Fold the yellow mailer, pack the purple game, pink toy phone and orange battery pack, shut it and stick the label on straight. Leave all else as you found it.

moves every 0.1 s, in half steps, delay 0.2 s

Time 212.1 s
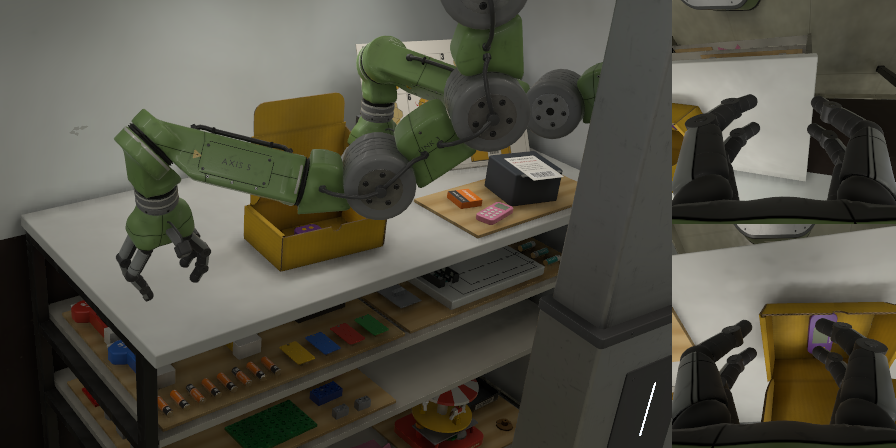C527 R534681640499600500415499448070t519457646i518543646m482543647r482457646e600621602 L446682552503596527415517451059t519537646i518462646m482462646r482538646e521627534

R594498542499520498500
R586500539501528497500
R575500534501534497500
R564498528501536497500e526506495
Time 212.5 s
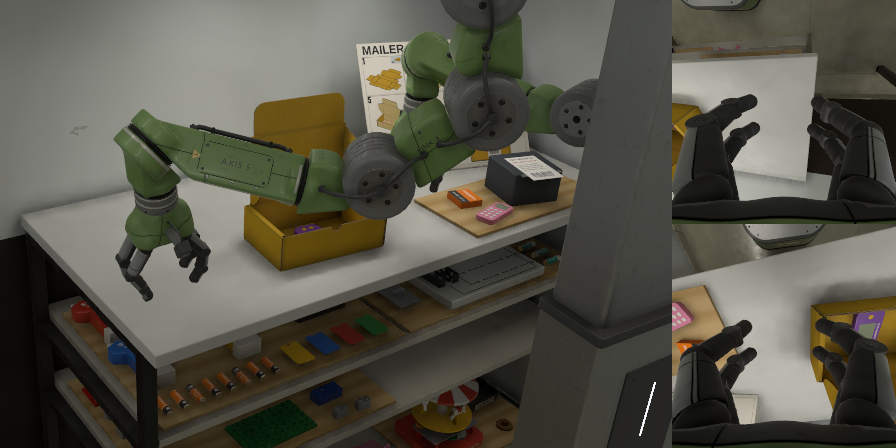C527 R553680650500600500407500463070t519457646i518543646m482543647r482457646e612623600 L446681551503596527415517451059t519537646i518462646m482462646r482538646e521627534

R557500524501536497500e522506494
R553500524500536500500e520502495
R550498523500536500500e517500494
R551500520500536500500
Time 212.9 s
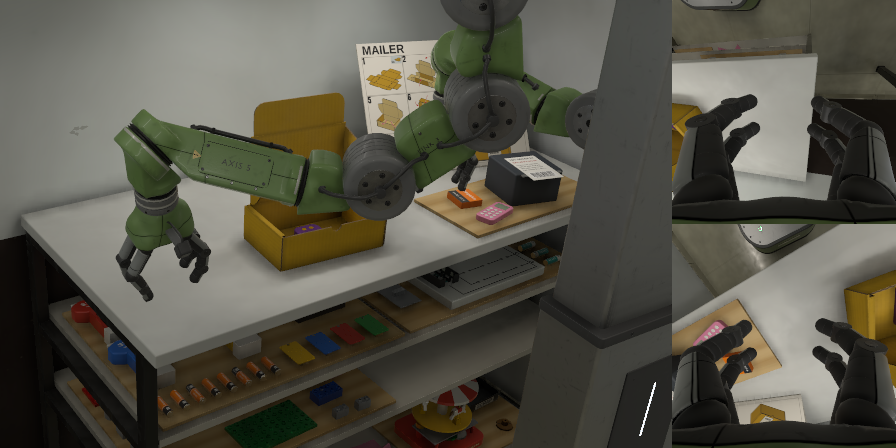C527 R564680655500600500401500486070t519457646i518543646m482543647r482457646e617624599 L445682551503596527415517451059t519537646i518462646m482462646r482538646e521627534

R551500520502536499500
R552500522502536499500
R550498523500536500500
R550498523500536500500
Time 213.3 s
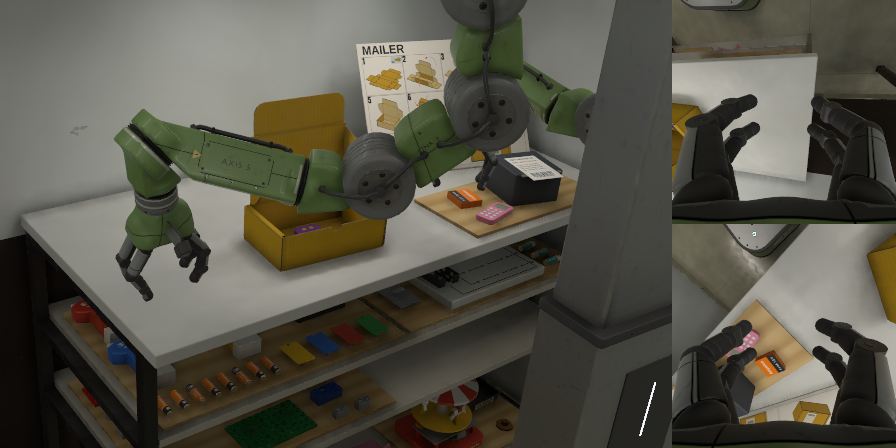C527 R575680659500600500401500514070t519457646i518543646m482543647r482457646e621624597 L446682551503596527415517451059t519537646i518462646m482462646r482538646e521627534

R551500520499536498500
R551500520501536497500
R552500522502536499500
R550500523500536500500
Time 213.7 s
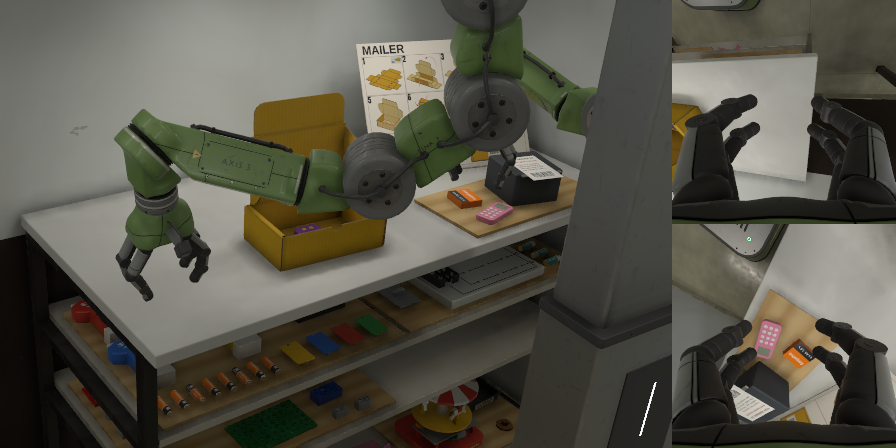C527 R585680664500600500409500540070t519457646i518543646m482543647r482457646e623623597 L446682552503596527415517451059t519537646i518462646m482462646r482538646e521627534

R549498521500534500500
R544498519502530499500
R527500512502518499500
hold
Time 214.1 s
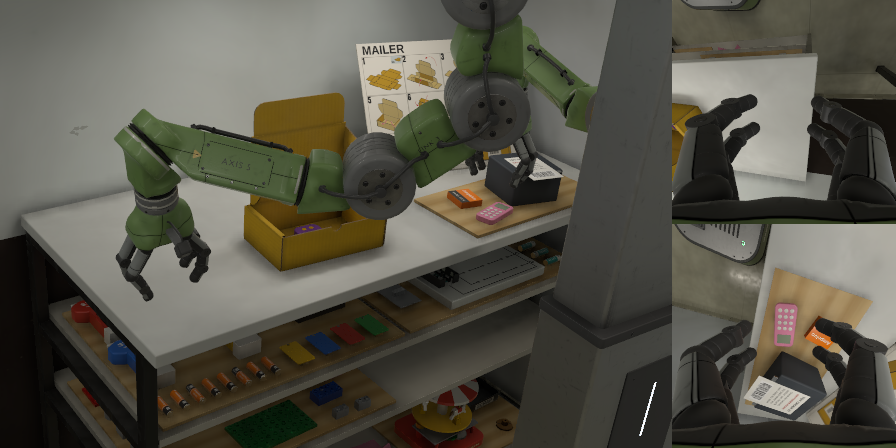C527 R596680669500600500422500562070t519457646i518543646m482543647r482457646e624622598 L446681552503596527415517451059t519537646i518462646m482462646r482538646e521627534

R502498499
hold
R501498497500500500500
hold
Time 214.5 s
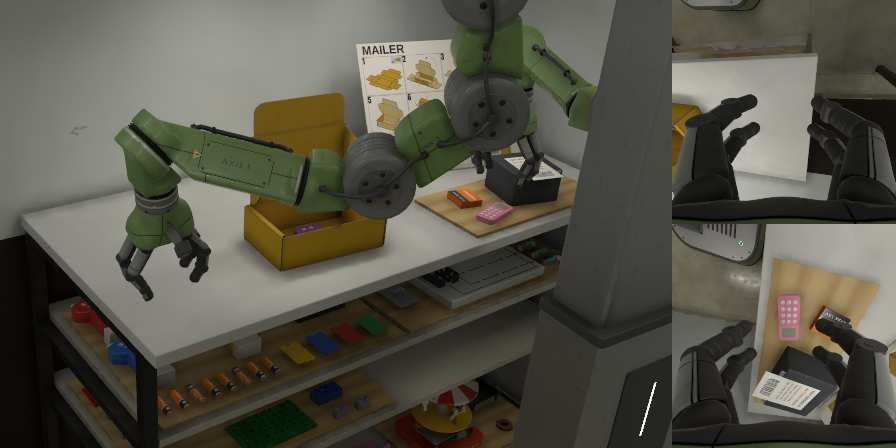C527 R597680670500600500423500564070t519457646i518543646m482543647r482457646e624622598 L446682552503596527415517451059t519537646i518462646m482462646r482538646e521627534

R502518499t500502500i500497500m500497500r500503500
R499550498500502500500t500507500i500490500m500491500r500510500
R498568496500504500500t500502500i500497500m500497500r500503500
R500568496i500501500m500501500r500499500
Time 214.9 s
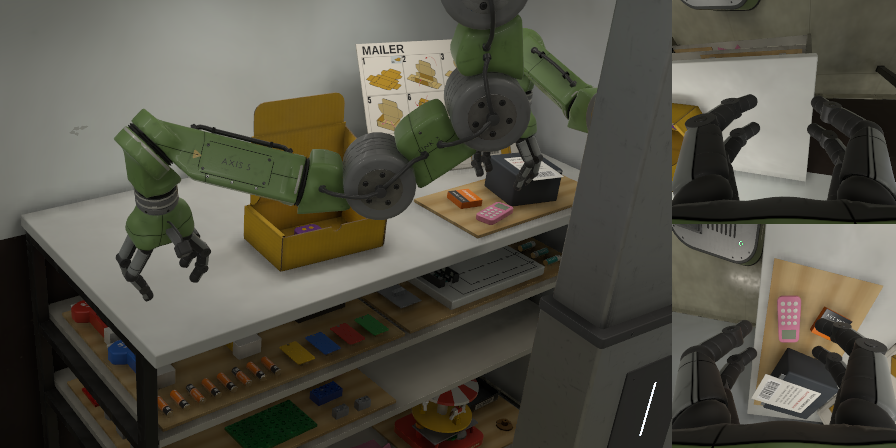C527 R596687669500600500424500565061t519461646i518538646m482539647r482462646e624624598 L446681551503596527415517451059t519537646i518462646m482462646r482538646e521627534

R501556497m500503500
R501544497
R504534498
R504530498
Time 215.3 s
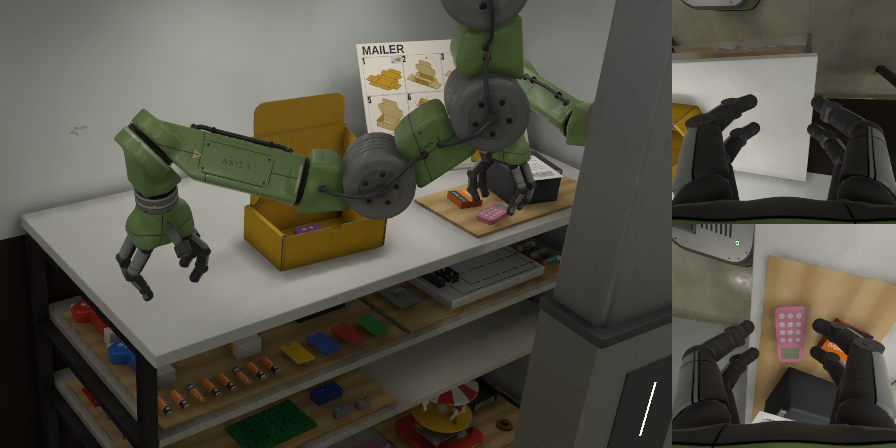C527 R596698669500600500425501566065t519460646i518540646m482540647r482460646e624627598 L446681552503596527415517451059t519537646i518462646m482462646r482538646e521627534

R502522499
R502510499
R502502499
hold
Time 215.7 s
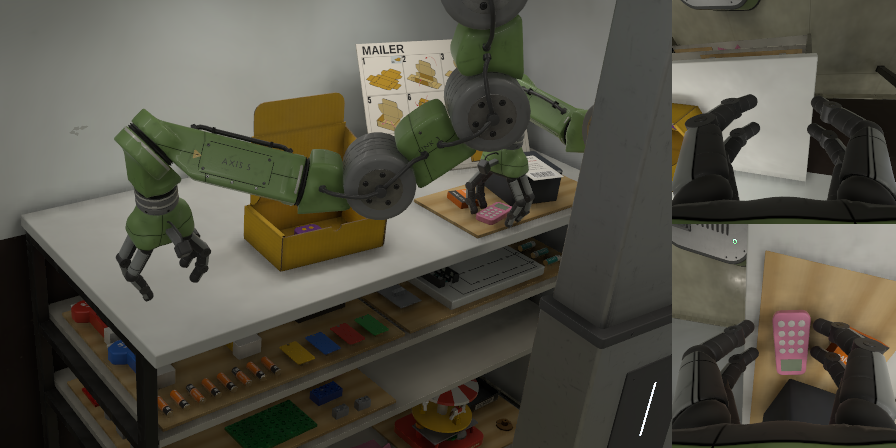C527 R596703669500600500425500566065t519460646i518540646m482541647r482460646e624628598 L446682552503596527415517451059t519537646i518462646m482462646r482538646e521627534

hold
Rt500506500i500494500m500494500r500506500
Rt500511500i500489500m500489500r500511500
Rt500512500i500488500m500488500r500512500
Rt500512500i500488500m500488500r500512500
Rt500502500i500496500m500496500r500504500
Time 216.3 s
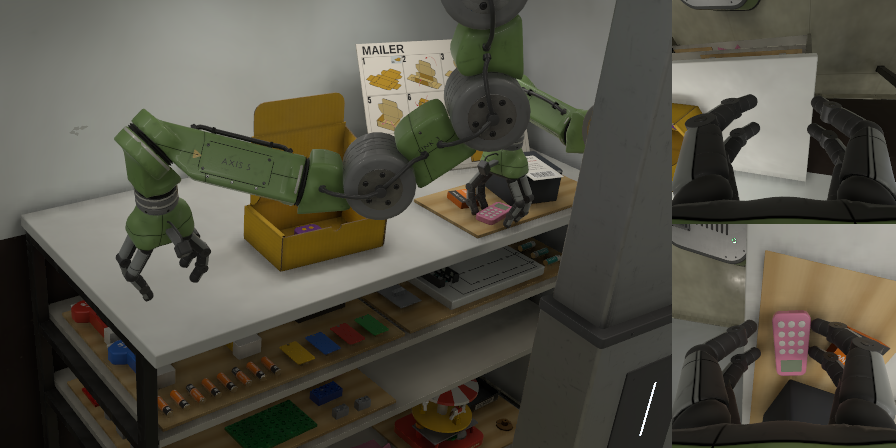C527 R596703669500600500425500566050t519467646i518534646m482534647r482467646e624628598 L446681551503596527415517451059t519537646i518462646m482462646r482538646e521627534

Rt500507498i500489497m500488497r500511497
Rt500514495i500480493m500479493r500520493
Rt500517494i500476491m500476491r500524491
Ri500477493m500477492r500523492
hold
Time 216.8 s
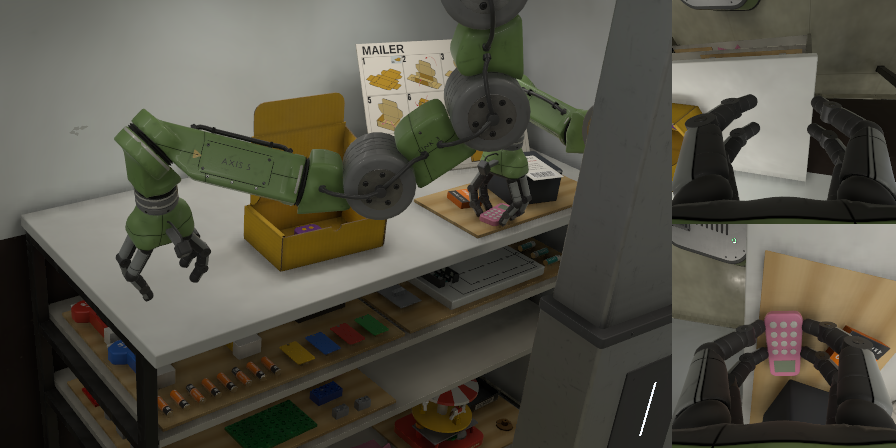C527 R596703669500600500425500566036t519474646i518526646m482526646r482474646e624628598 L446681552503596527415517451059t519537646i518462646m482462646r482538646e521627534

hold
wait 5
R502478499
R501444497
R501416497
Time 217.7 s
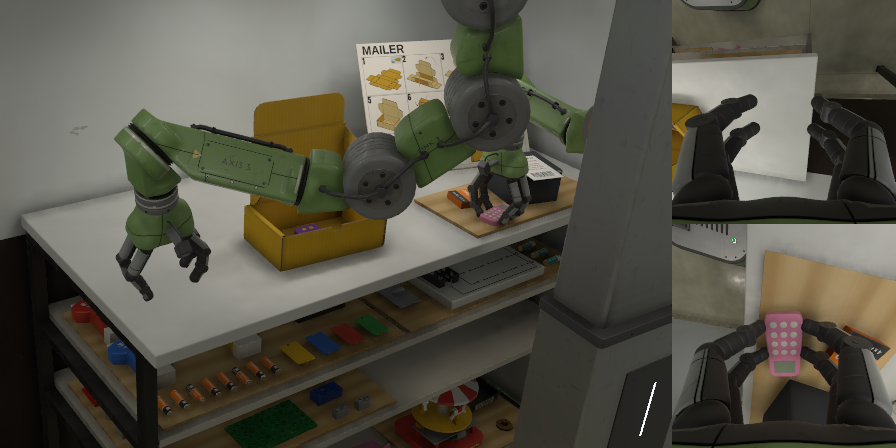C527 R596699669500600500425500566036t519474646i518526646m482526646r482474646e624628598 L446682552503596527415517451059t519537646i518462646m482462646r482538646e521627534

R502402499
R493414494500494500500
R477440489497482499500
R463468482497472499500e492498506 Le500498500
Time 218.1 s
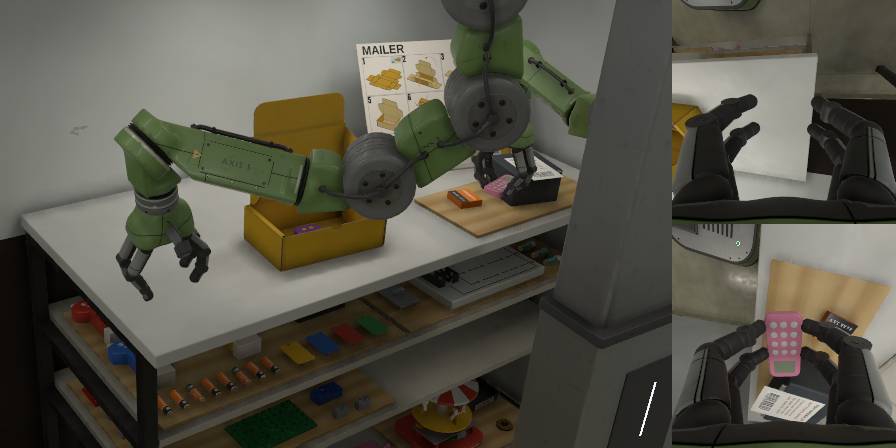C527 R595683669500600501423499564036t519474646i518526646m482526646r482474646e625623597 L446681551503596527415517451059t519537646i518462646m482462646r482538646e521627534

R458490480498468501500
R455500479500466500500
R455500479500464500500
R456500476498464501500
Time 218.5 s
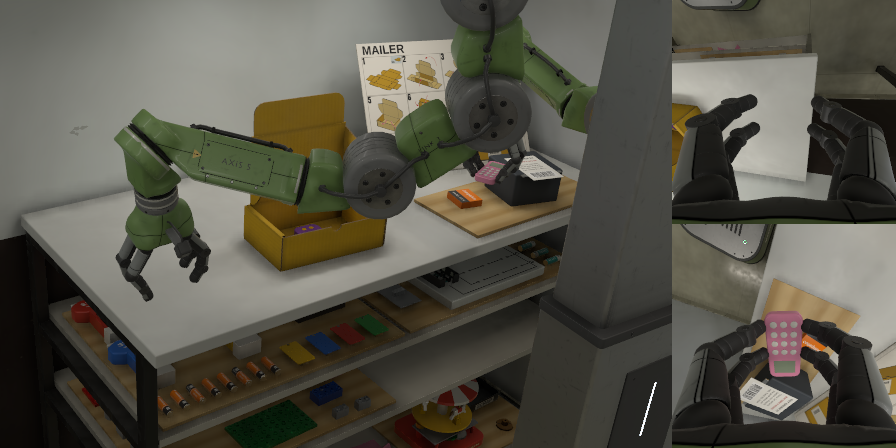C527 R585679664501600501409500542036t519474646i518526646m482526646r482474646e623623597 L446681552503596527415517451059t519537646i518462646m482462646r482538646e521627534

R456502476498464501500
R456502476500464500500
R457502478500464500500
R455500479498466501500
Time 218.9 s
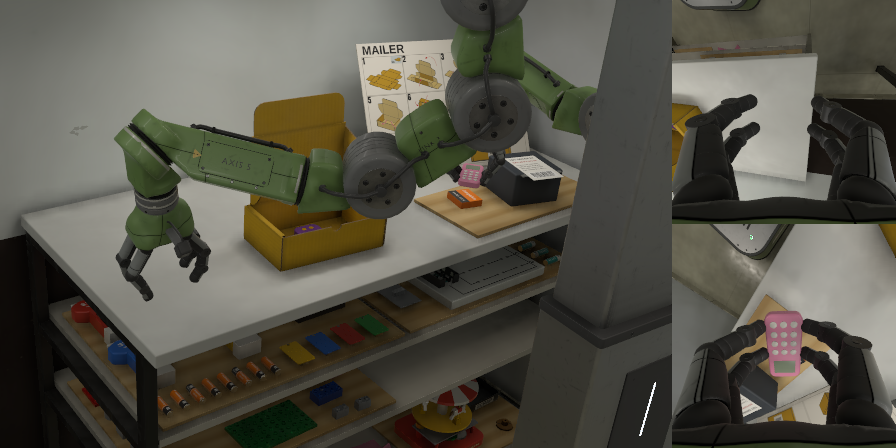C527 R576679660501600500402501519036t519474646i518526646m482526646r482474646e621623597 L446681551503596527415517451059t519537646i518462646m482462646r482538646e521627534

R455500479499466503500
R457500478499464503500
R457502478500464500500
R454500477500466500500
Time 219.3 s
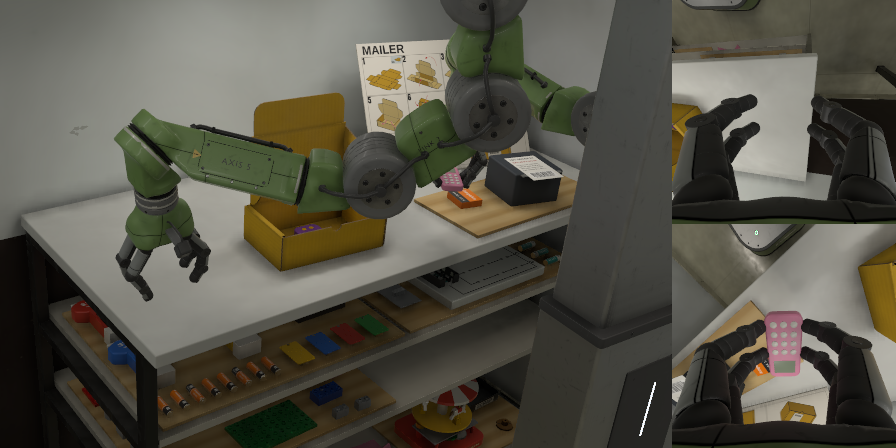C527 R564680655501600500401501488036t519474646i518526646m482526646r482474646e618623599 L446682552503596527415517451059t519537646i518462646m482462646r482538646e521627534

R454500477498466501500
R449500475499464503500
R443502471501464502500
R434502467500468500500
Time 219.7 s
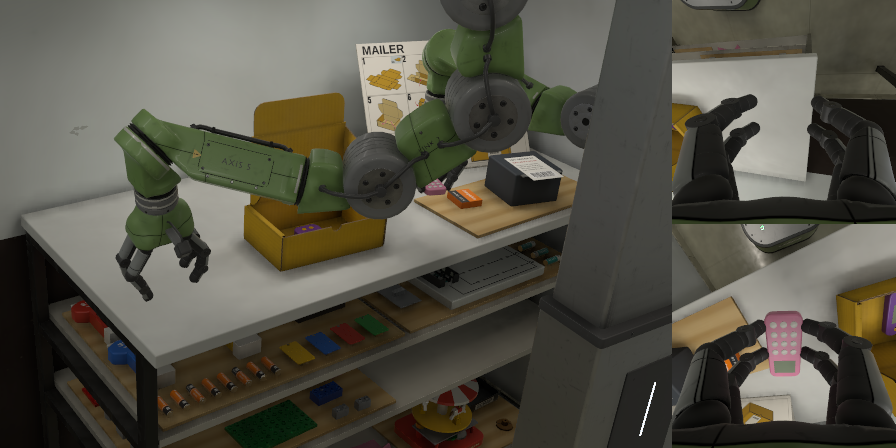C527 R555680650501600500406501466036t519474646i518526646m482526646r482474646e613623600 L446682551503596527415517451059t519537646i518462646m482462646r482538646e521627534

R420500460500474500500
R413500454499482503500
R413500454499492503500
R413500454
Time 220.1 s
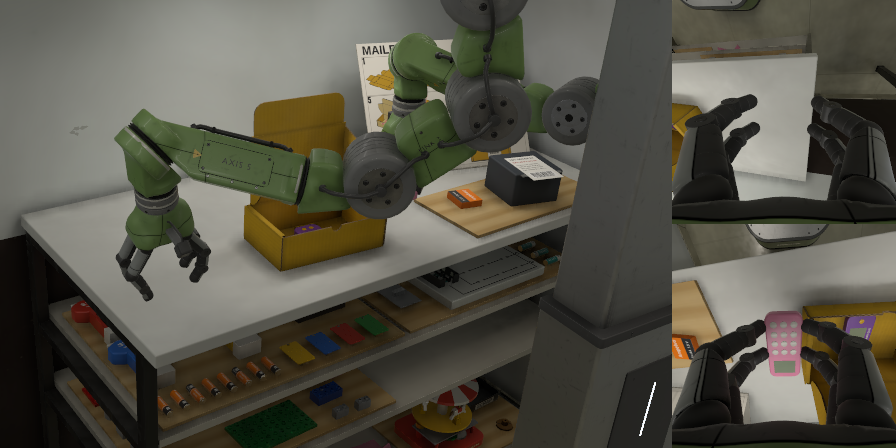C527 R537681642501600500415501448036t519474646i518526646m482526646r482474646e603622602 L446682551503596527415517451059t519537646i518462646m482462646r482538646e521627534

R410500453
R416500455
R424498460
R447498471
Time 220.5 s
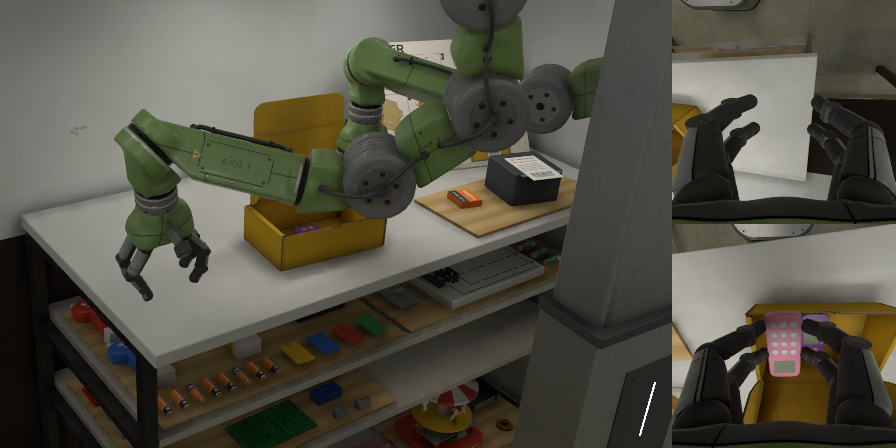C527 R518681632501600500415501447036t519474646i518526646m482526646r482474646e589617603 L445682551503596527415517451059t519537646i518462646m482462646r482538646e521627534

R479498488
R499498498
hold
hold
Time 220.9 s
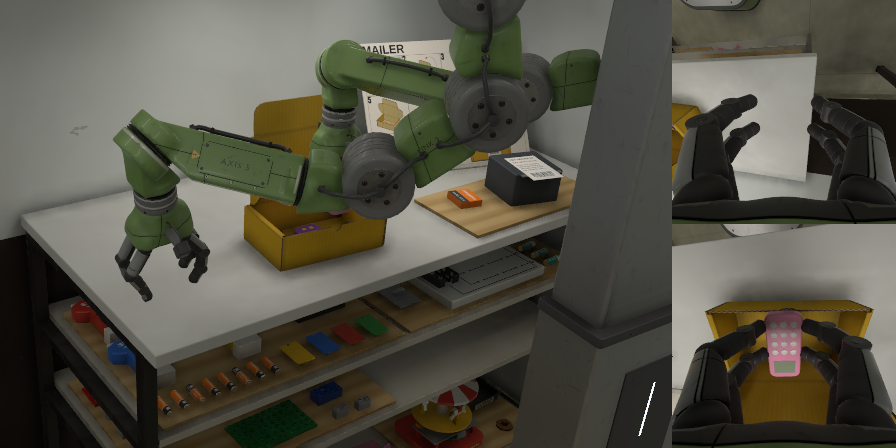C527 R510681628501600500415501447036t519474646i518526646m482526646r482474646e583615602 L445682551503596527415517451059t519537646i518462646m482462646r482538646e521627534

hold
R480508524
R462522546
R469550538
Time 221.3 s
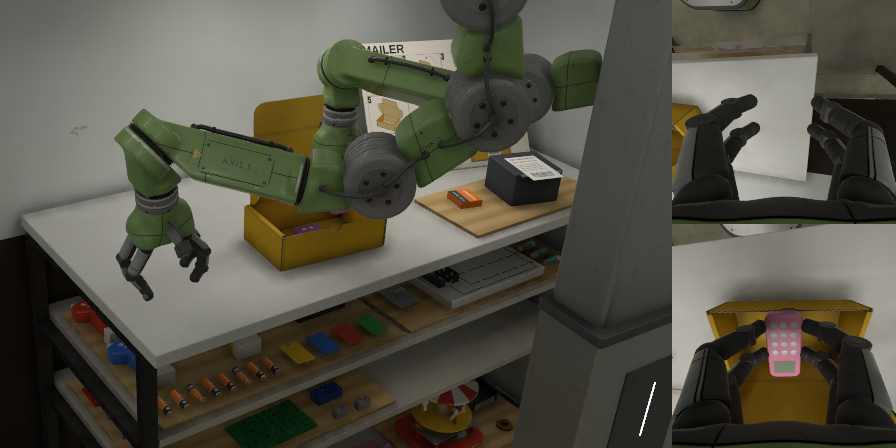C527 R509682630501600500415500447036t519474646i518526646m482526646r482474646e581614604 L446681551503596527415517451059t519537646i518462646m482462646r482538646e521627534

R487574519
R501570506
R504548500
R505532497
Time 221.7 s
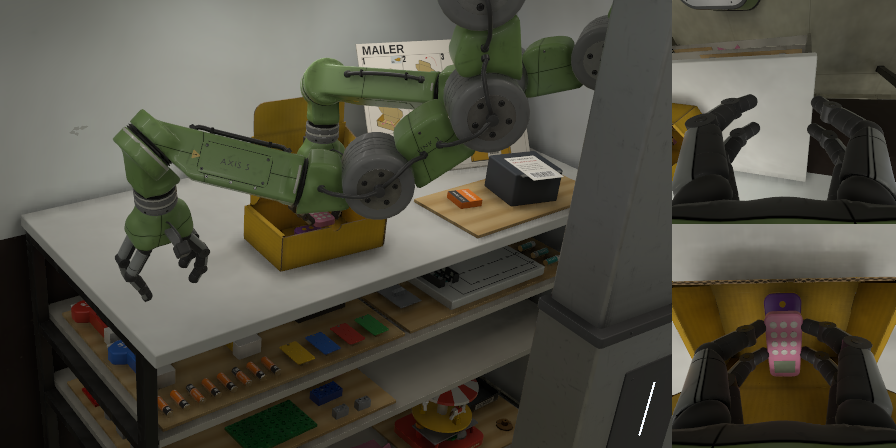C527 R504695636501600499415501447036t519474646i518526646m482526646r482474646e573612608 L445682552503596527415517451059t519537646i518462646m482462646r482538646e521627534

R504522498
R502512499
hold
hold
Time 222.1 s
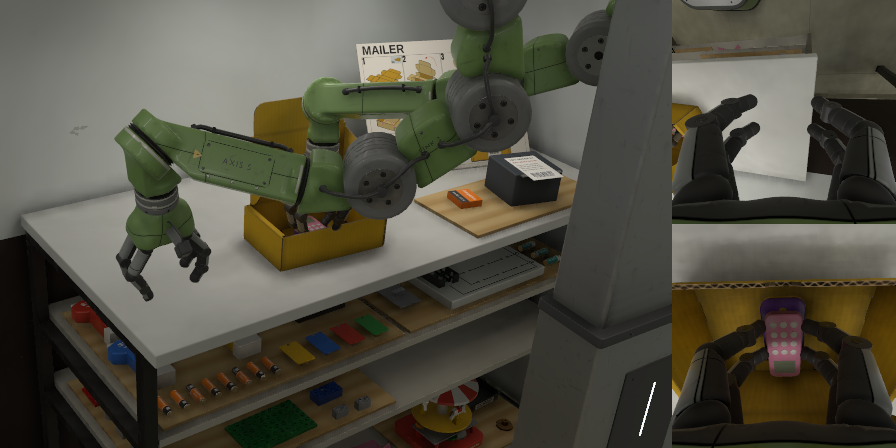C527 R504701636501600500415500447036t519474646i518526646m482526646r482474646e572613609 L446681551503596527415517451059t519537646i518462646m482462646r482538646e521627534

hold
hold
hold
R505498497
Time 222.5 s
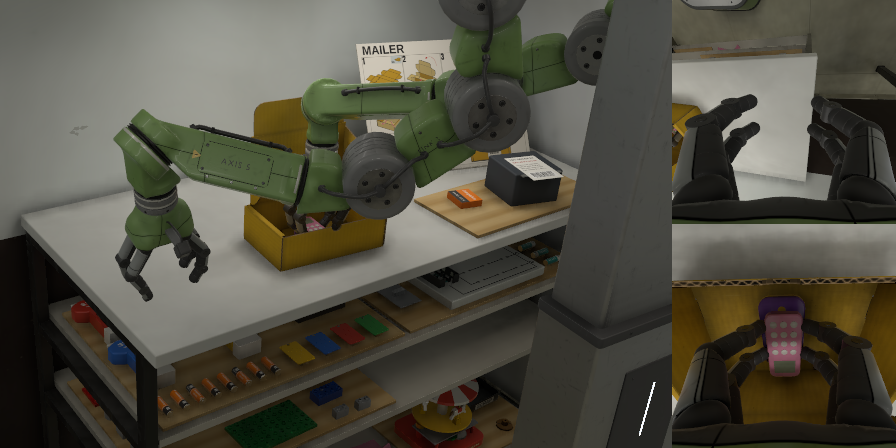C527 R504701636500600500415500447036t519474646i518526646m482526646r482474646e572613609 L446682551503596527415517451059t519537646i518462646m482462646r482538646e521627534

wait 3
Rt500508498i500488497m500488497r500512497
Rt500501500i500499500m500499500r500501500
Rt500499500i500501500m500501500r500499500
Rt500499500i500501500m500501500r500499500
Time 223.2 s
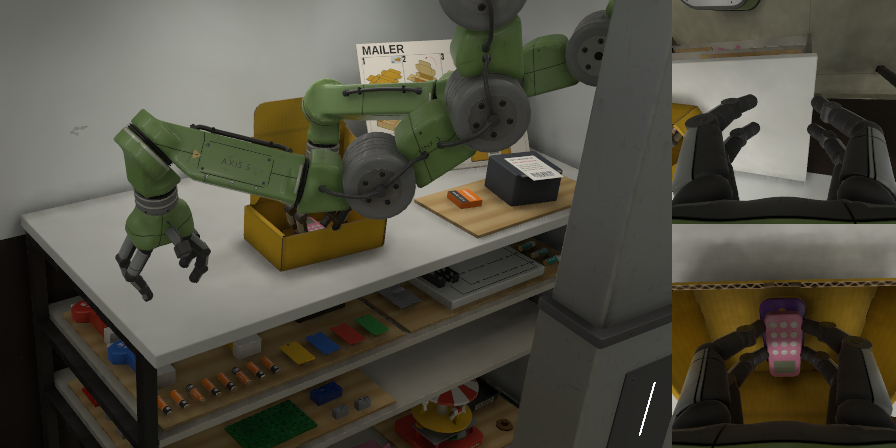C527 R504701635500600500415500447039t519472646i518528646m482528646r482472646e572613609 L446682551503596527415517451059t519537646i518462646m482462646r482538646e521627534

Rt500498500i500502500m500502500r500498500
Rt500498500i500502500m500502500r500498500
Rt500491500i500509500m500509500r500491500
Rt500486500i500514500m500514500r500486500
Rt500486500i500515500m500515500r500485500
hold
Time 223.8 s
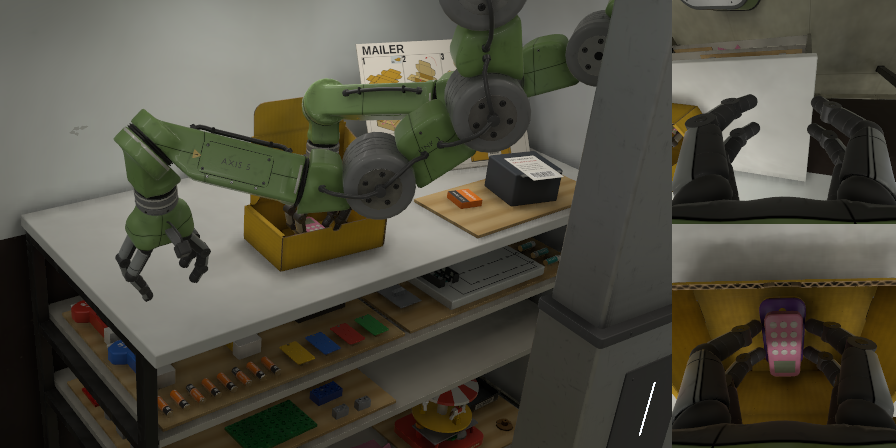C527 R504701635500600500415500447057t519463646i518536646m482536646r482464646e572613609 L445682551503596527415517451059t519537646i518462646m482462646r482538646e521627534

Ri500505500r500495500
hold
hold
hold
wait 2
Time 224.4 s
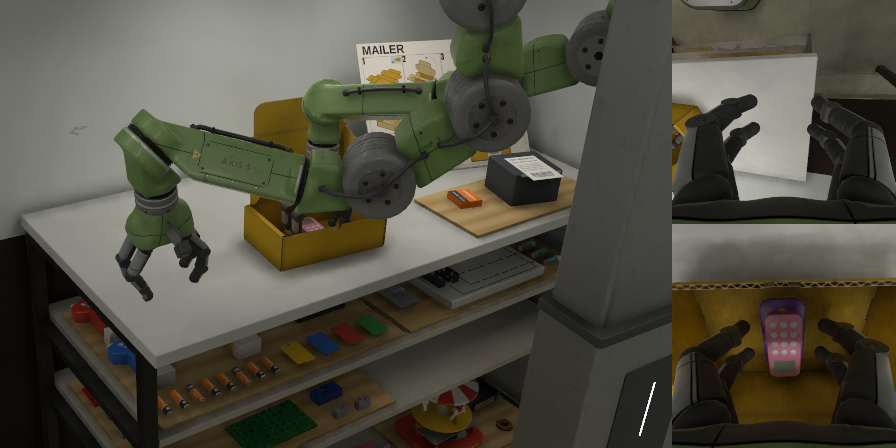C527 R504701635500600500415500447075t519455646i518546646m482546646r482454646e572613609 L445682551503596527415517451059t519537646i518462646m482462646r482538646e521627534

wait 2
R504476500
R502440499
R507418492
R518412483e528502485
R540432477e542518481
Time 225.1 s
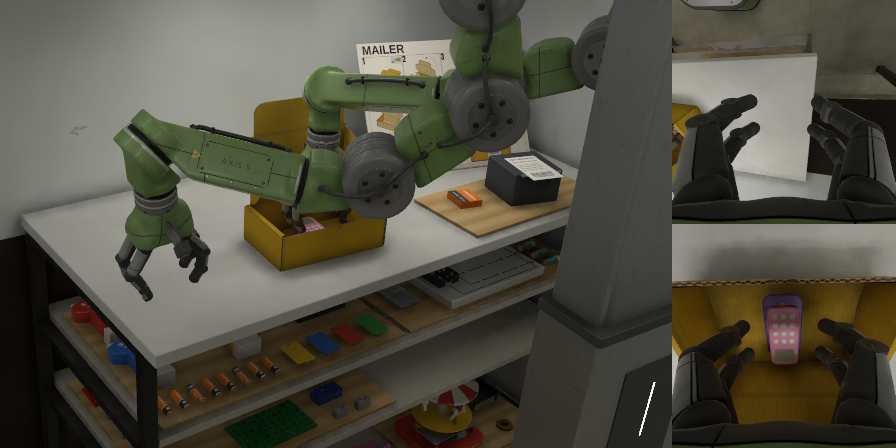C527 R504690635500600500415500447075t519455646i518546646m482546646r482454646e576613607 L445682552503596527415517451059t519537646i518462646m482462646r482538646e521627534

R567464478e561526479 Le498498501
R589488497
R597496524
R596500542
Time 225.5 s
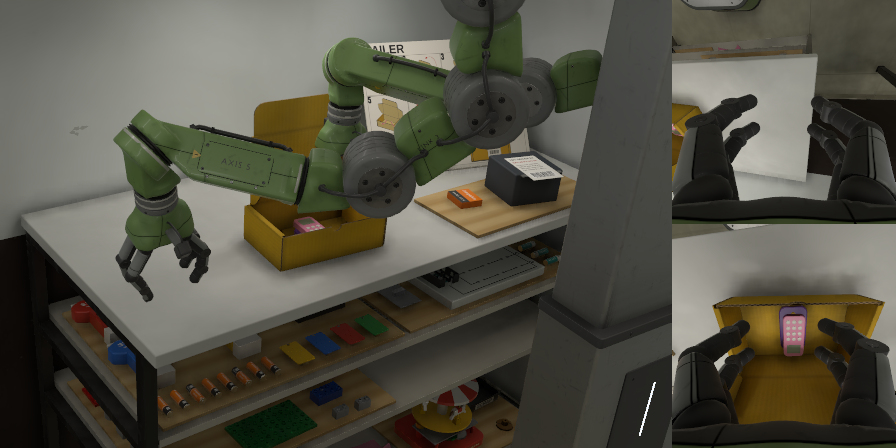C527 R520681633499600500415500447075t519455646i518546646m482546646r482454646e589618602 L446682551503596527415517451059t519537646i518462646m482462646r482538646e521626534

R597500548
R595498549
R594498551499502498500
R590498557501504497500
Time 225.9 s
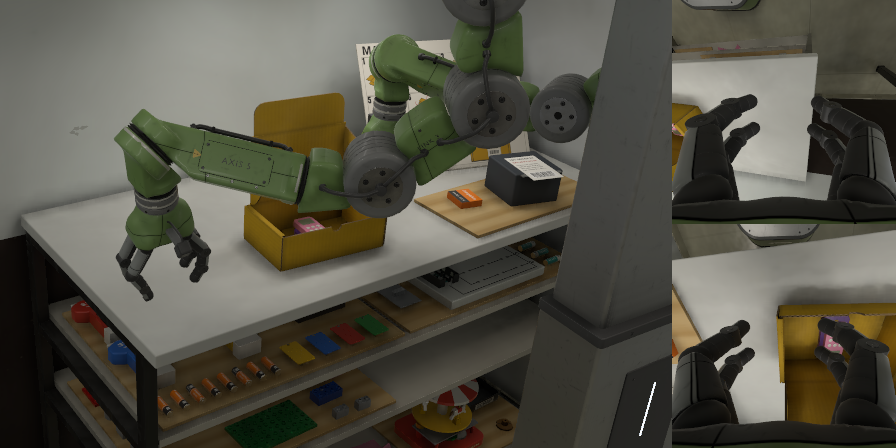C527 R537680642499600500415500447075t519455646i518546646m482546646r482454646e604622602 L446682552503596527415517451059t519537646i518462646m482462646r482538646e521626534

R585500564501506497500
R576500570499508498500
R573500577500510500500
R571500577502510499500
